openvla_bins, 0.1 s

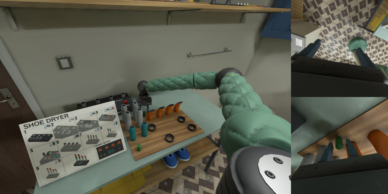R -10 120 961, 2 93 36, 99 -5 9, 40. L -835 161 -26, 0 84 54, 81 -31 49, 110. Base. Head -35 33. Camera 664, 0 -84 -54

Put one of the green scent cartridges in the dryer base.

128 128 128 129 128 128 24 128 128 128 128 128 128 255 128 128 128 128 128
